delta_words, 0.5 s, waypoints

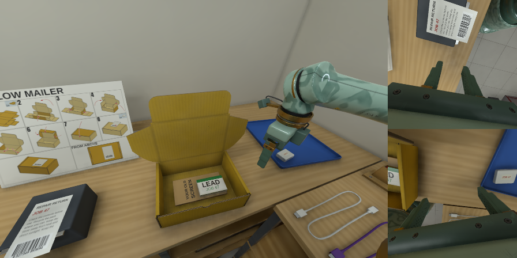R 237 299 267, -1 100 0, 79 1 62, 100. L -399 241 47, 1 100 0, 34 0 -94, 40. Base. Head -20 37. Camera 411, 0 60 80, 100 0 0

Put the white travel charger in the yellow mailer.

R right 59 down 7 away 36 tipaway 1 ccw 34 L right 0 tipaway 0 E501500
